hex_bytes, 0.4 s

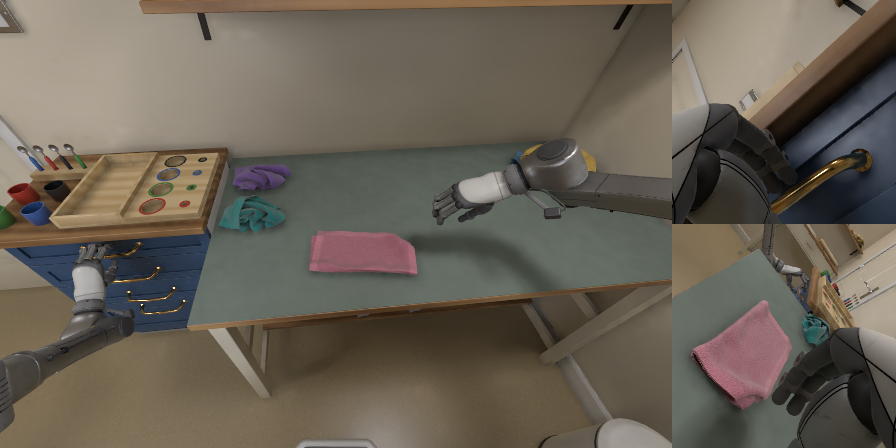R 286 490 491, -15 95 29, -99 -13 -7, 42, tips 14 21 134, 25 80 135, 7 80 135, -11 80 131. L -664 663 508, -23 32 92, 8 95 -31, 35, tips 14 -25 134, 25 -76 135, 7 -77 135, -11 -77 131. Base. Head 0 46. Camera 1392, 0 72 69, 100 0 0

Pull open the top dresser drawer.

8008008008008008009898008008008008008008008008008008008008077FB819800800800C6F80F7CA80080083880480084F800800842800800800800800800
